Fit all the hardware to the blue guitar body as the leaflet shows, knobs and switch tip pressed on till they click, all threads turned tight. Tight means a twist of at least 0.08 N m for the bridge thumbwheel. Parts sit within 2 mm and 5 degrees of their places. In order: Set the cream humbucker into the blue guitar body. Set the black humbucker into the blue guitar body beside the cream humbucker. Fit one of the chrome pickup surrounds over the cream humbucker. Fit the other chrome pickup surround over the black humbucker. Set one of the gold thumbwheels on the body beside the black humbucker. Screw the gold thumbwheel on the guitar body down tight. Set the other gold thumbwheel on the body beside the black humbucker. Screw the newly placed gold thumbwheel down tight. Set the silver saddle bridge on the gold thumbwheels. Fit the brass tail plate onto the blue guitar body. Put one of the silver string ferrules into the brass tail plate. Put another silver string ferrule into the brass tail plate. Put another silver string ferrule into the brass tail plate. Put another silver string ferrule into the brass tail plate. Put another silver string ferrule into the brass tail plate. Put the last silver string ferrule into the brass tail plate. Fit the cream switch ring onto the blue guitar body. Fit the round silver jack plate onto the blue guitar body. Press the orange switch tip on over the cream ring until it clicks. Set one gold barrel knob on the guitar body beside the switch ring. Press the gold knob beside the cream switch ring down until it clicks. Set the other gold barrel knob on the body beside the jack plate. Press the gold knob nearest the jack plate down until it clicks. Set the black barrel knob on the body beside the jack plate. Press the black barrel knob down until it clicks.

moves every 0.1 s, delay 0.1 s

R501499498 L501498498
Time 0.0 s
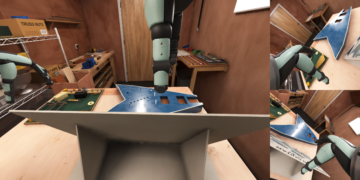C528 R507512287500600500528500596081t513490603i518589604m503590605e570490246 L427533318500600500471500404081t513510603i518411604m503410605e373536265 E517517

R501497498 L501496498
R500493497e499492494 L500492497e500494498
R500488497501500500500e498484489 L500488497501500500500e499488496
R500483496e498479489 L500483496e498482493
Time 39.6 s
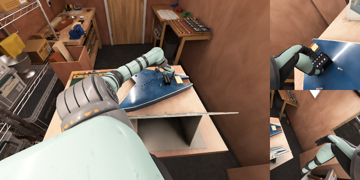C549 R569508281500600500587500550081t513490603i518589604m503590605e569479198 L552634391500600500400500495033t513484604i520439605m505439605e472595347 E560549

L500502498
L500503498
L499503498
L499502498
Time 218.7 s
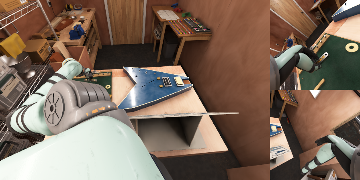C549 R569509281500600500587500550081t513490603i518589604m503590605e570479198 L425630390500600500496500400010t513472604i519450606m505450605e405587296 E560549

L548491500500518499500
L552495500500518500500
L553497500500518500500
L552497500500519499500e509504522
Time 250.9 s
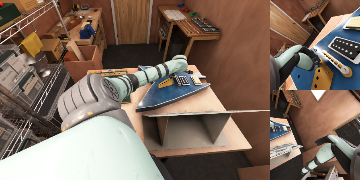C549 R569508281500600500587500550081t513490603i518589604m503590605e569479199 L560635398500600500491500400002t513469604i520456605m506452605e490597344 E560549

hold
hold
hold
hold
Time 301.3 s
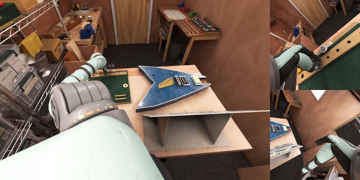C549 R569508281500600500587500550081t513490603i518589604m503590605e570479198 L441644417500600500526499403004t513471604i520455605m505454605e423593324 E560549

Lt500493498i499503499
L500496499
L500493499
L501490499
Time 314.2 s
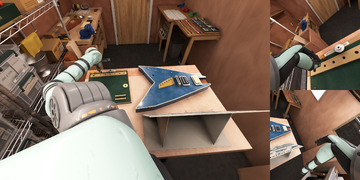C549 R569509281500600500587500550081t513490603i518589604m503590605e570479198 L433632416500600500542500409001t513467604i520456605m505451605e418587324 E560549

L533475489
L545487486
L551495484500501500500
L552497484e513506511
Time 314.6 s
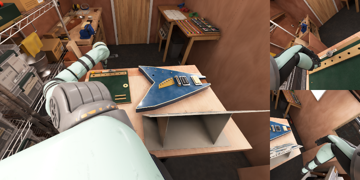C549 R569509281500600500587500550081t513490603i518589604m503590605e570479198 L451625410500600500542500409001t513467604i520456605m505451605e420588326 E560549

L553497484
L552497483
L551497483
L552498483
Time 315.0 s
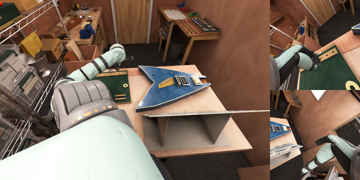C549 R569508281500600500587500550081t513490603i518589604m503590605e570479198 L473625403500600500542501409001t513467604i520456605m505452605e428591332 E560549

L552498483
L552498483
L552498483
L551499483
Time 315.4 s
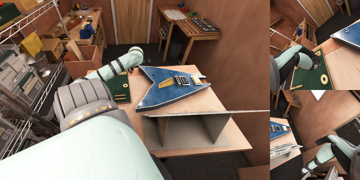C549 R569508281500600500587500550081t513490603i518589604m503590605e569479198 L496625397500600500542500409001t513467604i520456605m505452605e444598337 E560549

L551499483t499491497i499503499m500506497
L551499483
L551500483e546511502
L549500483e545508499
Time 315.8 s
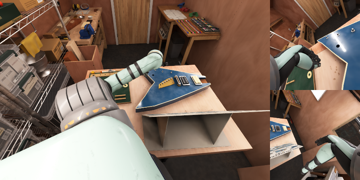C549 R569508281500600500587500550081t513490603i518589604m503590605e569479198 L519625390500600500542500409001t512467604i520456605m505451605e464604339 E560549

L545500484e543506497
L540501485e537503496
L531506488e526501498
L521512492e514499500
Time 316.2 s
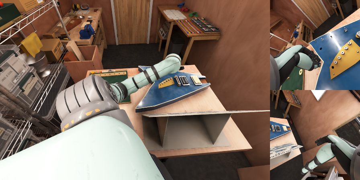C549 R569509281500600500587500550081t513490603i518589604m503590605e569479198 L537627384500600500542500409001t512467604i520456605m505451605e480606338 E560549

L511514495e505498502
L504511497
L500507499
hold
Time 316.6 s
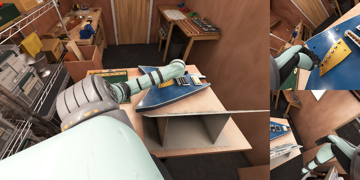C549 R568509281500600500587500550081t513490603i518589604m503590605e569479198 L540633383500600500542500409001t512467604i520456605m505451605e481606338 E560549

hold
hold
hold
L499499498
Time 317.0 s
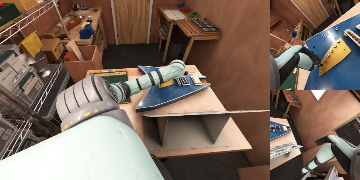C549 R569509281500600500587500550081t513490603i518589604m503590605e569479198 L540633383500600500542500409001t512467604i520456605m505451605e481605338 E560549

L500500497
L501501496
L500501496
L500501498
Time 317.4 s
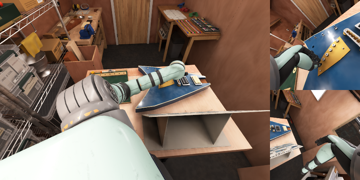C549 R569509281500600500587500550081t513490603i518589604m503590605e569479198 L540634383500600500542500409001t512467604i520456605m505451605e481606338 E560549

L500501499
hold
L499500498
hold
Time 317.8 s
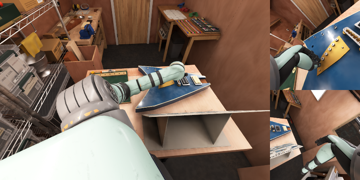C549 R569509281500600500587500550081t513490603i518589604m503590605e569479198 L540635383500600500542500409001t512467604i520456605m505451605e480606338 E560549

L500499498
L500500498
L500501499
L500501499
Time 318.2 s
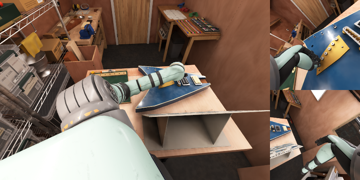C549 R569509281500600500587500550081t513490603i518589604m503590605e569479198 L540636383500600500542500409001t512467604i520456605m505451605e480606338 E560549

L500501498
L499501498
hold
hold
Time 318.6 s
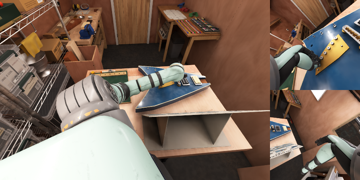C549 R569509281500600500587500550081t513490603i518589604m503590605e569479198 L540637383500600500542500409001t512467604i520456605m505451605e480606338 E560549

hold
Lt499495498i499502499m500504498
Lt500499500i500501500m500501500
Lt500501500i500499500m500499500
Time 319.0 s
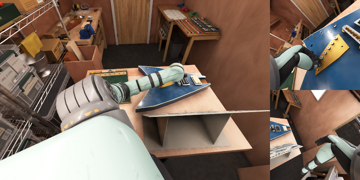C549 R569509281500600500587500550081t513490603i518589604m503590605e569479198 L540637383500600500542500409002t512468604i520456605m505451605e480606338 E560549

Lt500501500i500498500m500498500
Lt500502500i500497500m500498500
Lt500503500i500497500m500497500
Lt500507500i501490500m500493500
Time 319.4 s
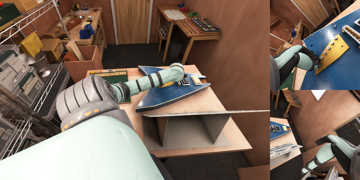C549 R569509281500600500587500550081t513490603i518589604m503590605e569479198 L540637383500600500542500409007t512470605i520453605m505448605e480606338 E560549

Li500491500m500494500
Lt501504500i500494500m501498500
Lm501502500
L500497499
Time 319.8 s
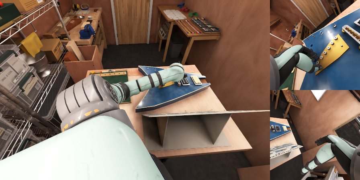C549 R569509281500600500587500550081t513490603i518589604m503590605e569479198 L540637383500600500542500409018t513475605i520445605m505444605e480606338 E560549

L500494499
L500489498
L500486498
L500484498
